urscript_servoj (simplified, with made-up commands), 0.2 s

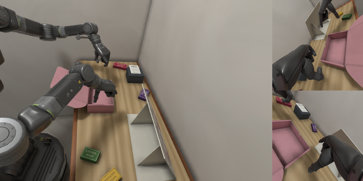R joints 75 13 -80 87 46 -62 43, 534 86 174, 7 4 -100, 82 56 8, 72, tips 15 -12 123, 15 106 124, 6 44 75, -10 40 66, -22 39 60. L joints 23 58 -8 101 80 -72 -26, 469 355 184, 7 -6 -100, -76 65 -10, 30, tips 16 -16 107, 16 -78 108, 6 -44 74, -10 -40 66, -21 -39 60. Torso joints 311. Base. Camera 576 -461 716, 14 75 -65, 98 -2 19
right: servoj([1.3071, 0.2234, -1.4001, 1.5114, 0.8038, -1.0855, 0.7509])
right: rq_move(64)
right: set_thumb([0.015, -0.012, 0.123])
right: set_index([0.015, 0.106, 0.124])
right: set_middle([0.006, 0.044, 0.075])
right: set_ring([-0.010, 0.040, 0.066])
right: set_little([-0.022, 0.039, 0.060])
left: servoj([0.4055, 1.0061, -0.1389, 1.7619, 1.4006, -1.2490, -0.4507])
left: rq_move(176)
left: set_thumb([0.016, -0.016, 0.107])
left: set_index([0.016, -0.078, 0.108])
left: set_middle([0.006, -0.044, 0.074])
left: set_ring([-0.010, -0.040, 0.066])
left: set_little([-0.021, -0.039, 0.060])
set_torso([0.311])
set_base([0.000, 0.000, 0.0000])

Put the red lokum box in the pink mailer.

right: servoj([1.3072, 0.2213, -1.4005, 1.5085, 0.8041, -1.0855, 0.7501])
right: rq_move(65)
right: set_index([0.015, 0.105, 0.124])
right: set_ring([-0.009, 0.040, 0.066])
right: set_little([-0.021, 0.039, 0.060])
left: servoj([0.4062, 1.0061, -0.1396, 1.7594, 1.4015, -1.2485, -0.4526])
left: rq_move(175)
left: set_middle([0.006, -0.044, 0.075])
set_base([0.000, 0.002, -0.0204])
